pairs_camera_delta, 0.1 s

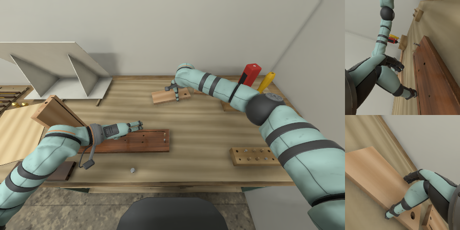R 15 -120 669, 0 62 79, -25 -76 60, 81, tips 12 -9 104, 18 84 105, 3 85 105. L -157 62 467, 18 13 97, -90 42 11, 61, tips 13 -2 104, 18 -76 105, 4 -76 105. Base. Head 0 42. Camera 480, 0 -62 -79

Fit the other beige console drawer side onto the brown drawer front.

R: position x=+8 y=+9 z=-7 rotation rx=-0.1 ry=-4.6 rz=-5.9 grip=-15 thumb thumb_x=+0 thumb_y=+30 thumb_z=+3 index index_x=-1 index_y=-20 index_z=+2 middle middle_x=+0 middle_y=-10 middle_z=+0 | L: position x=+0 y=+0 z=+0 grip=-1 thumb thumb_x=+0 thumb_y=+0 thumb_z=+0 index index_x=+0 index_y=+0 index_z=+0 middle middle_x=+0 middle_y=+0 middle_z=+0 | base forward=+0 left=+0 turn_left=+0.0
